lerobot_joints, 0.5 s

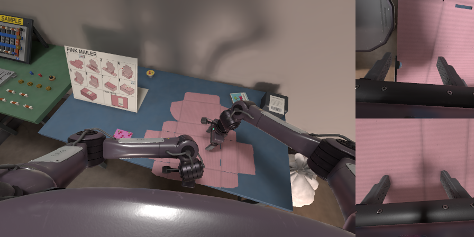R joints 50 29 -78 68 -59 -15 27, 487 -107 797, 1 26 -97, 100 -2 0, 90. L joints 39 15 -87 95 -75 -59 68, 298 -19 819, 18 -1 -98, 98 -2 18, 80. Torso joints 845. Base. Head 7 57. Camera 120 8 1543, 54 7 -84, 12 -99 0
{"right_j1.pos": 49.9, "right_j2.pos": 29.0, "right_j3.pos": -78.1, "right_j4.pos": 67.6, "right_j5.pos": -58.8, "right_j6.pos": -14.5, "right_j7.pos": 27.4, "right_grip.pos": 82, "left_j1.pos": 39.4, "left_j2.pos": 15.0, "left_j3.pos": -87.2, "left_j4.pos": 94.9, "left_j5.pos": -74.5, "left_j6.pos": -58.8, "left_j7.pos": 68.2, "left_grip.pos": 73, "t1.pos": 845.4, "forward.pos": 0.0, "left.pos": 0.0, "turn_left.pos": 0.0, "pan.pos": 7.0, "tilt.pos": 57.3}

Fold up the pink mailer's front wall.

{"right_j1.pos": 49.2, "right_j2.pos": 28.4, "right_j3.pos": -78.7, "right_j4.pos": 66.1, "right_j5.pos": -57.4, "right_j6.pos": -14.3, "right_j7.pos": 26.3, "right_grip.pos": 82, "left_j1.pos": 40.7, "left_j2.pos": 17.3, "left_j3.pos": -89.8, "left_j4.pos": 91.5, "left_j5.pos": -64.5, "left_j6.pos": -55.6, "left_j7.pos": 58.1, "left_grip.pos": 73, "t1.pos": 844.5, "forward.pos": 0.0, "left.pos": 0.0, "turn_left.pos": 0.0, "pan.pos": 7.1, "tilt.pos": 57.3}
